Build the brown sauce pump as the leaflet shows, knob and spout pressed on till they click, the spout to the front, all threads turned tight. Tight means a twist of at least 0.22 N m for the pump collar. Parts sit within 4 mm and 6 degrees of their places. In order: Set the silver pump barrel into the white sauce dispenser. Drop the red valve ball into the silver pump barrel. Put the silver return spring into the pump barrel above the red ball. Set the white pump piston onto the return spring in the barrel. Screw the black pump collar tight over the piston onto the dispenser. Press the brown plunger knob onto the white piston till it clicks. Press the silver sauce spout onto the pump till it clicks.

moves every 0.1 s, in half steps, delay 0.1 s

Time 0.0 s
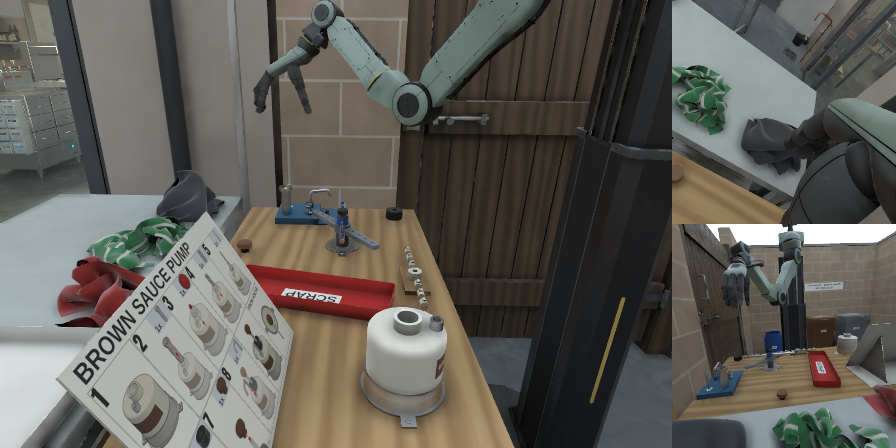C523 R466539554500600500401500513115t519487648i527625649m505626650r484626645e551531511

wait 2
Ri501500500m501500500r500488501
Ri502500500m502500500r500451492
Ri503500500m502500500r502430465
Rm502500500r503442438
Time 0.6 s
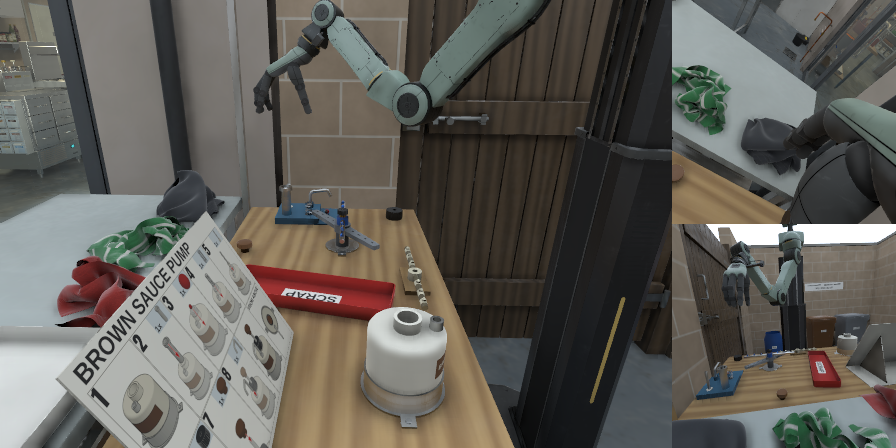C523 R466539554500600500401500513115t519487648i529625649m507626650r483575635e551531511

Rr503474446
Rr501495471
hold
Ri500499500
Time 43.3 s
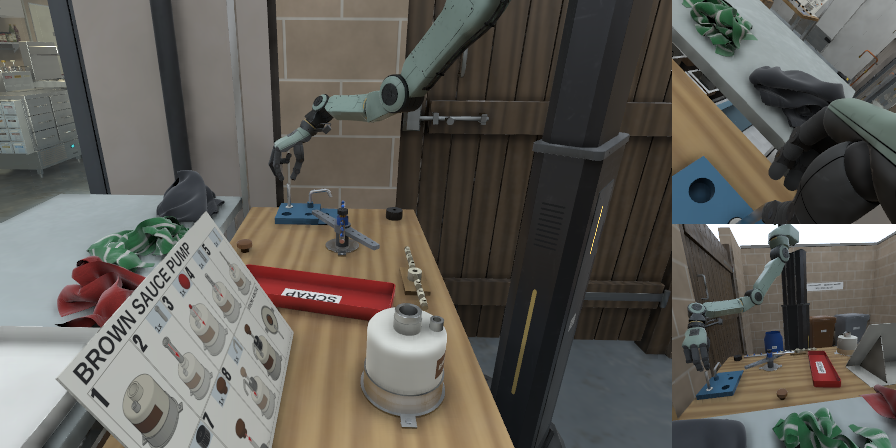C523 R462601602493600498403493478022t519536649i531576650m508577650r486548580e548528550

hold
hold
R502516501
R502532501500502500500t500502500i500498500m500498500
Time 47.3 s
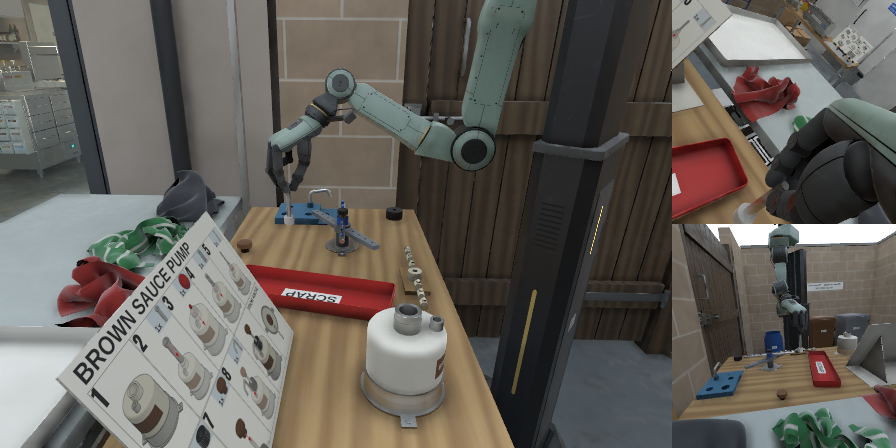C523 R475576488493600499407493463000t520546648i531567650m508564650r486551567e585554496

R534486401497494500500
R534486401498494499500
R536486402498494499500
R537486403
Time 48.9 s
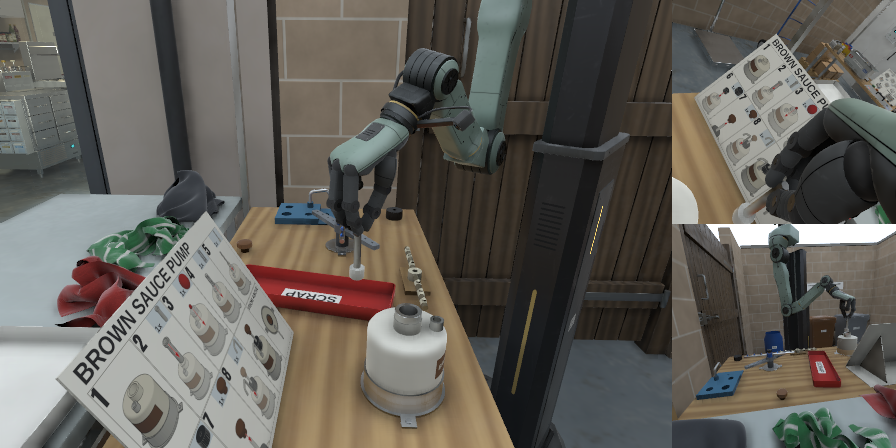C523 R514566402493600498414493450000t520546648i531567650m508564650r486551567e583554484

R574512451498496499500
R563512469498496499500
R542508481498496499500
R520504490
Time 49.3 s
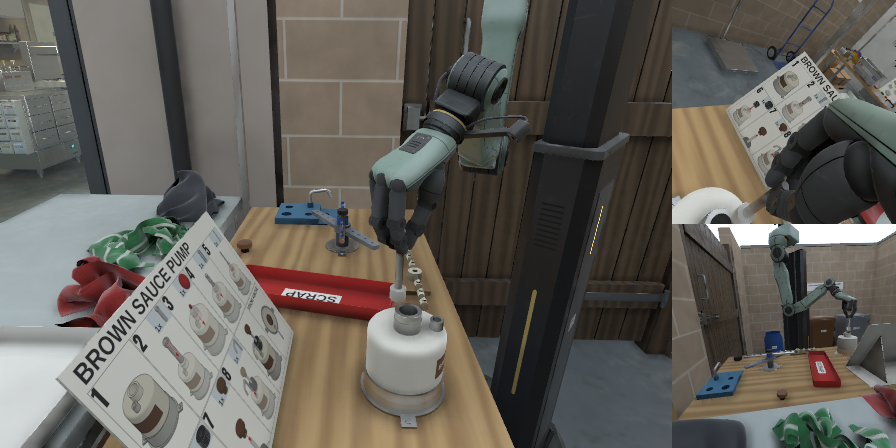C523 R528568392493600497415493447000t520546648i531567650m508564650r486551567e585554483

hold
hold
hold
R502510507497500500500
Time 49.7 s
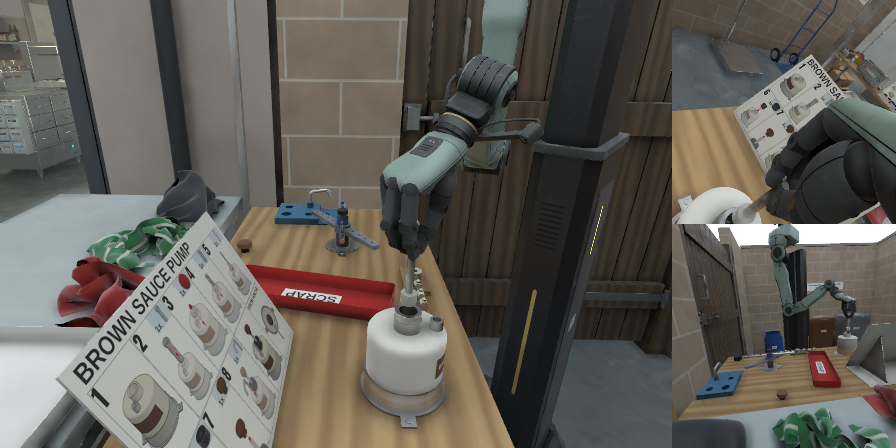C523 R530569391494600497416493447000t520546648i531567650m508564650r486551567e585554483

R506522509
R505526506
R500526503499500502500t500507498i498493498m500499500r500501500
R500530500
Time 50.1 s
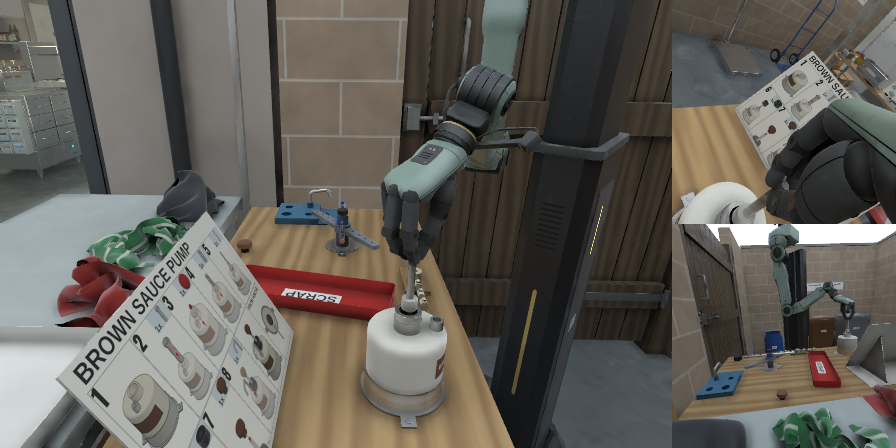C523 R530573392494600495416492447000t520546648i531567650m508564650r486551567e587554487

R500534500
R500530500
R500522500
R502512501
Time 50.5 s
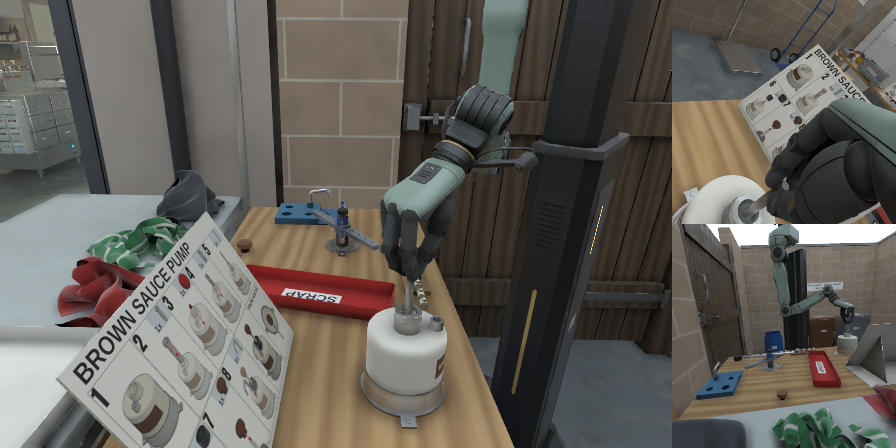C523 R530580392493600495416492447000t519546648i531566650m508564650r486552567e588554490

hold
hold
hold
Rt500504499i499497499
Rt501500500i500499500m500499500
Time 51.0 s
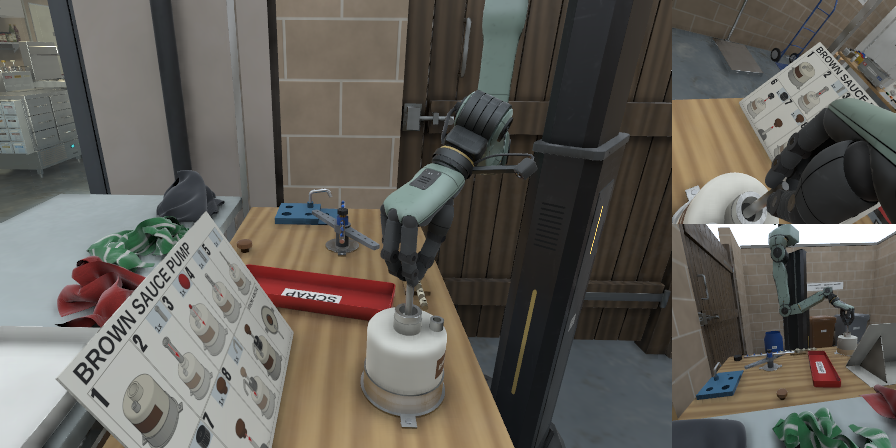C523 R530581392493600495416491447000t519546648i531566650m508564650r486552567e588554490

R500500500500502500500t500499500i500501500m500501500
hold
Rt500499500i500501500m500502500
Ri500501500m500502500
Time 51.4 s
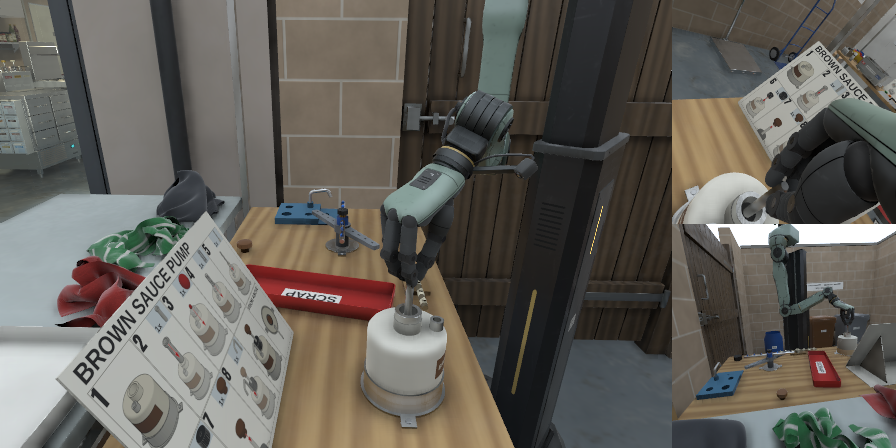C523 R530581392493600495415491448003t519544649i531568651m508565650r486552567e588554490

Rt500495500i499505499m500507500r500500501
Rt500492500i500510500m500513500r500498505
Rt500492500i499510499m500514500r500499506
Rt500496500i499507499m500512500r500499506
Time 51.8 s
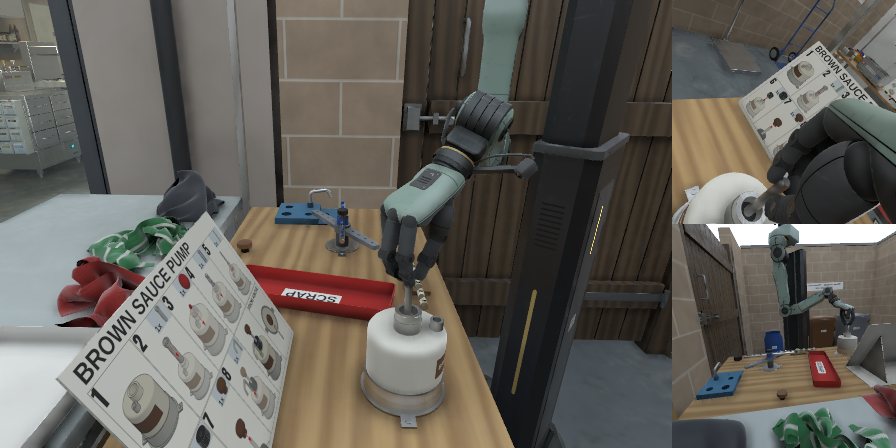C523 R530581392493600495415491448018t519538649i531576651m508574650r486551570e588554490

Ri500501499m500503500r500499506
Ri500498500m500497500r500498505
Rm500495500r500498504
Ri500498500
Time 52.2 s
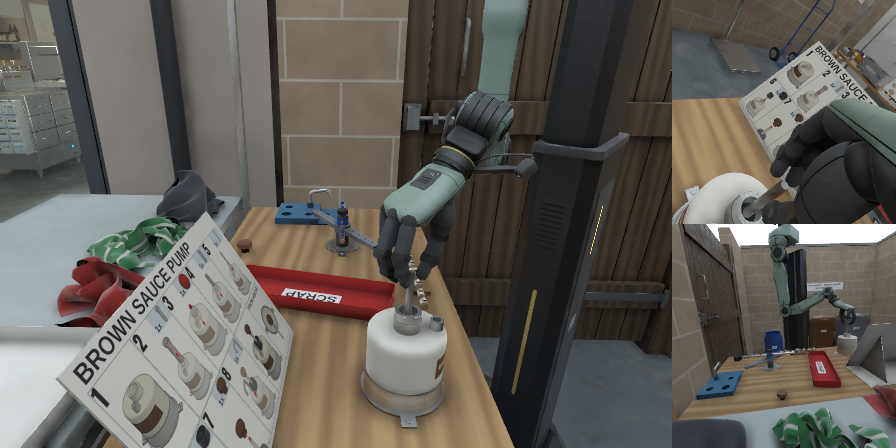C523 R530581392493600495415491448024t519536649i530578650m508579650r486549578e588554490

Ri500499500
Rt500498500i500501500m500501500r500500501
R499486502t500495500i500505500m500505500
R496468502t500491500i500508500m500508500
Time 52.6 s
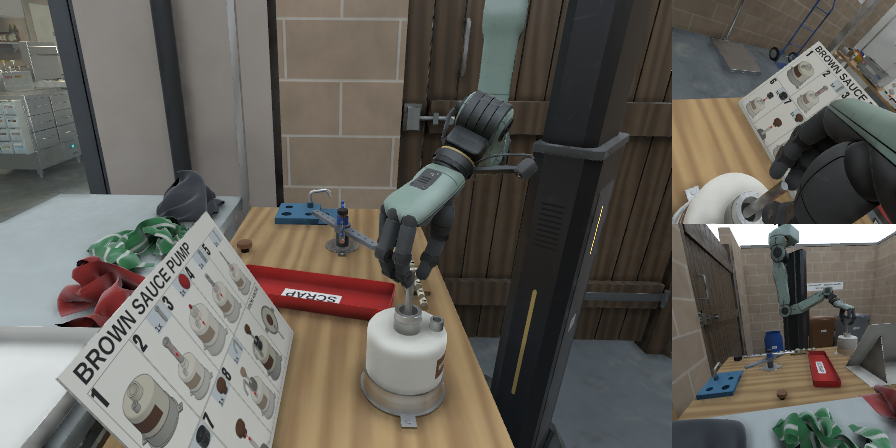C523 R530580392493600495415491448026t519534649i530579650m508579650r487548580e588554490

R470466510t500490500i500510500m500510500
R434476525501500498500t500489500i500510500m500511500
R416484542501498498500t500489500i500511500m500511500
R415490557t500489500i500510500m500510500
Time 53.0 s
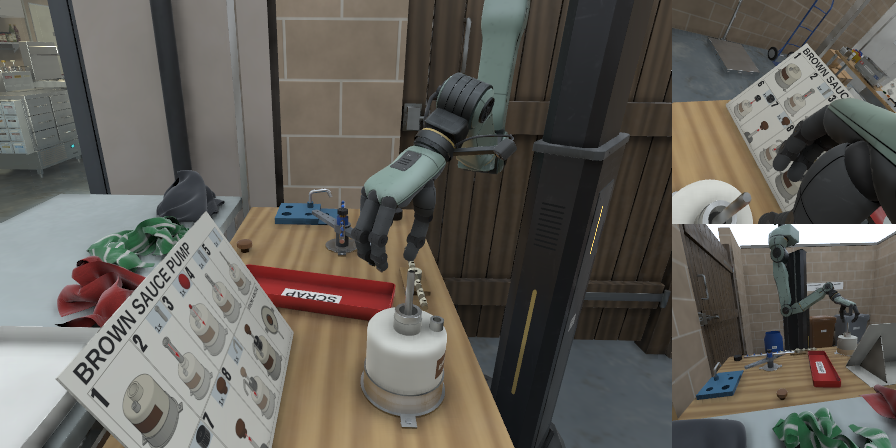C523 R518574398494600496416493447052t519521649i530592650m508592650r487548580e586554488

R424492568500498500500
R434494578
R444498585502498501500
R452502591502498501500
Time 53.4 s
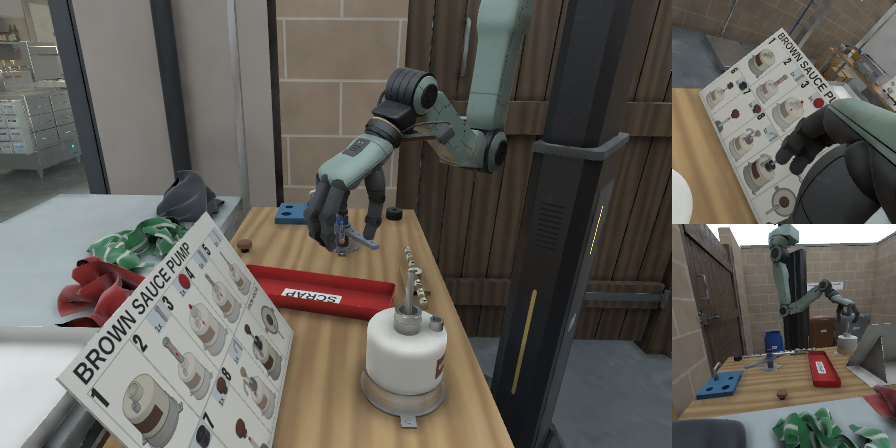C523 R503573415495600495416493445065t519514649i530598650m508598650r487548580e586554491

R460504597
R469506599503498500500
R476508599
R479510602
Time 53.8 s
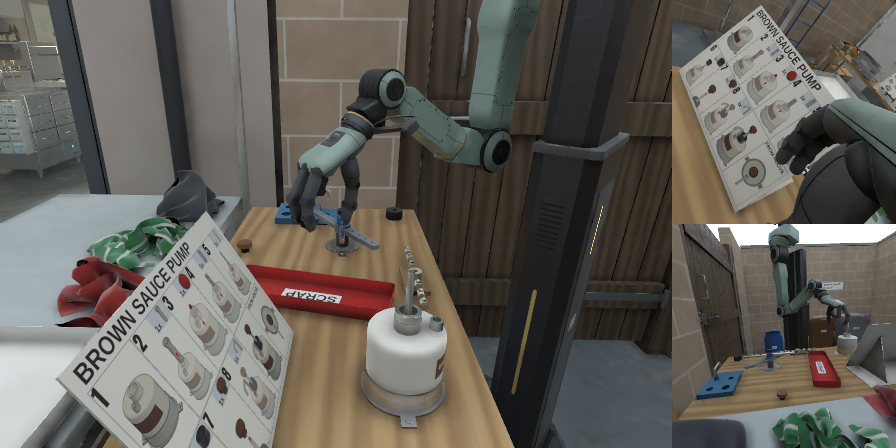C523 R496574437495600496417494444066t519514649i530598650m508598650r487548580e591555496

R482510601502498501500
R486512602
R491514603501498498500
R494514602502498497500
